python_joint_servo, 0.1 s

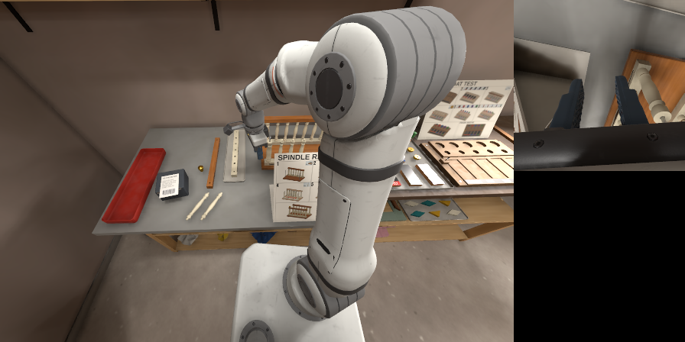R joints -28 14 113 -8 54 -81, 471 187 221, 5 -11 -99, 91 40 0, 32. Torso joints 482. Base. Camera -1 156 706, 62 5 -79, 8 -100 0
arm.servo_j([-0.485, 0.240, 1.964, -0.145, 0.950, -1.417])
arm.gripper.move(0.032)
torso.move(0.482)
base.move(0.000, 0.000, 0.000)

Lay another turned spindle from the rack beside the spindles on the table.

arm.servo_j([-0.259, 0.252, 1.895, 0.116, 0.995, -1.599])
